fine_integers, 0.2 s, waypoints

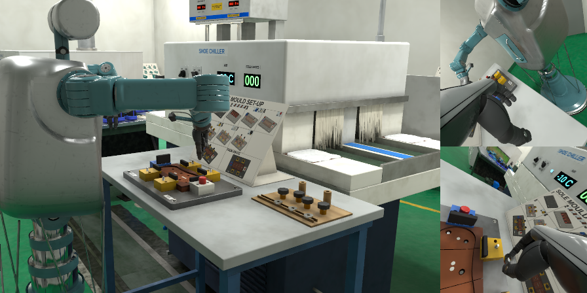R 488 -83 90, 0 0 -100, 68 74 0, 9, tips 15 30 124, 15 64 126, 7 45 65. L 315 321 153, 0 0 -100, 18 98 0, 64, tips 15 -7 124, 21 -87 126, 4 -86 125. Base. Camera -230 -1279 442, 54 81 -23, 83 -55 1
48807,-8281,9027,11398,29252,-25,911,1508,3029,12436,1503,6380,12575,676,4500,6467,31531,32088,15296,-2767,-31266,1,6439,1498,-694,12438,2114,-8662,12575,389,-8605,12523,0,0,0

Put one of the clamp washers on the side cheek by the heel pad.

48226,-4928,8735,10851,29470,-13,0,1521,3830,12258,1611,5578,12378,673,4500,6455,31519,32080,15303,-2765,-31270,16,6458,1504,-693,12439,2116,-8698,12575,395,-8574,12526,11,7,3
